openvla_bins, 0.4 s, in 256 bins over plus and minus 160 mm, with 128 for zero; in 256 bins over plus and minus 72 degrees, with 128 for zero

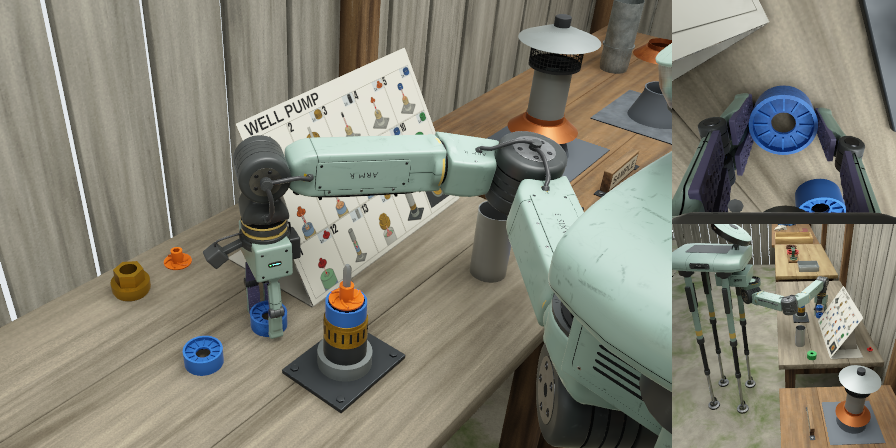R -100 132 1089, -1 83 56, 38 52 -77, 54. Base. Camera 740, 2 -83 -56

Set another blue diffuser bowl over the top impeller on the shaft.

131 104 108 128 128 128 94 128 128 128
